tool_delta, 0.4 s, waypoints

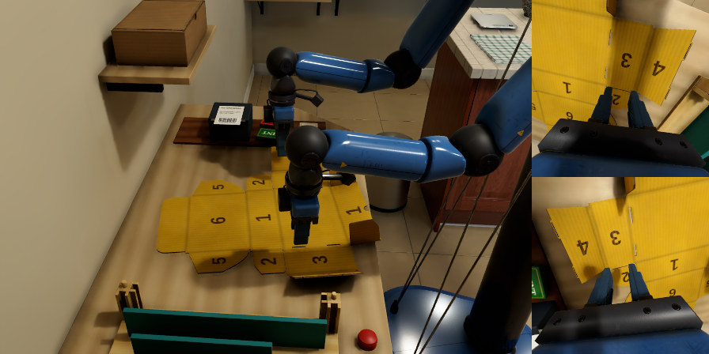R 40 660 1072, 2 99 -14, 7 -14 -99, 30. L 67 659 749, -1 99 14, 9 14 -99, 30. Base. Camera 755, 0 57 82, 100 0 0

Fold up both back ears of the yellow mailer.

R453496549507499500530 L453505549493500500530 B500500500
